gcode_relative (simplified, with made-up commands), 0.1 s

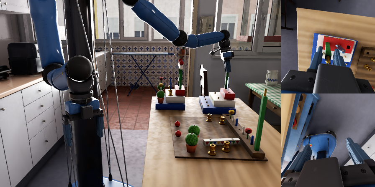R 480 -216 166, 0 0 -100, 0 -100 0, 94. L 249 846 246, 14 16 -98, 73 -68 -1, 30. Base. Camera 1123 -431 495, -80 54 -27, 56 83 0

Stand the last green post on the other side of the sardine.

T2 G91 G1 X-1.0 Y-1.1 Z6.8
